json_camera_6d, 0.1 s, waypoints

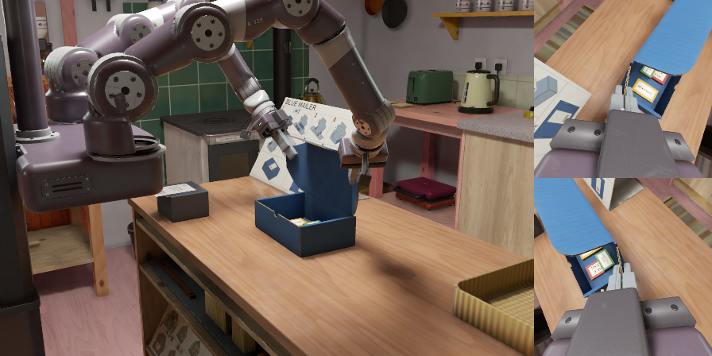R 199 -3 1271, -2 51 86, 100 -4 5, 6. L 70 -67 1510, 56 80 -21, -61 23 -76, 6. Base. Camera 516, -1 -96 -26
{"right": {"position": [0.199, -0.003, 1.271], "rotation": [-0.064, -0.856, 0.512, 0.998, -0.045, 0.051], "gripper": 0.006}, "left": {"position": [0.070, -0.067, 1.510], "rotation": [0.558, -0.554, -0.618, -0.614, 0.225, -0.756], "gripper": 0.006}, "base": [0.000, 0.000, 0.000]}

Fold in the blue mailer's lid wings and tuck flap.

{"right": {"position": [0.190, -0.003, 1.271], "rotation": [0.110, -0.849, 0.516, 0.986, 0.027, -0.166], "gripper": 0.000}, "left": {"position": [0.066, -0.065, 1.501], "rotation": [0.657, -0.582, -0.480, -0.418, 0.248, -0.874], "gripper": 0.000}, "base": [0.000, 0.000, 0.000]}
